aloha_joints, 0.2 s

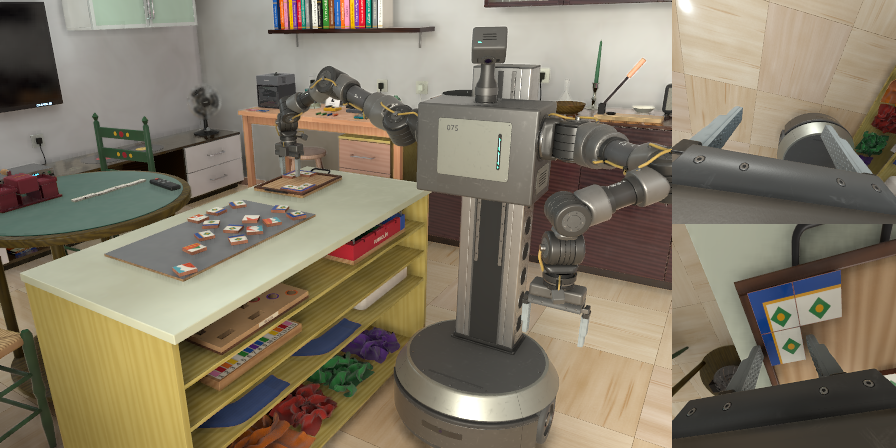R joints 46 120 -114 60 -37 46 47, -88 -854 771, 0 0 -100, -5 100 0, 61. L joints 94 48 -111 108 -72 -3 149, 480 344 685, 0 0 -100, 0 -100 0, 110. Torso joints 552. Base. Camera 1676 592 1375, -77 -54 -34, -56 83 -3
[1.641, 0.833, -1.940, 1.877, -1.254, -0.048, 2.599, 1.00, 0.799, 2.087, -1.984, 1.049, -0.637, 0.797, 0.815, 0.55, 0.552, 0.000, 0.000, 0.000]

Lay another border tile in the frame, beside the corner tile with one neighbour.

[1.641, 0.834, -1.940, 1.877, -1.253, -0.048, 2.597, 1.00, 0.769, 2.110, -1.942, 1.086, -0.650, 0.788, 0.819, 0.55, 0.552, 0.000, 0.000, 0.000]
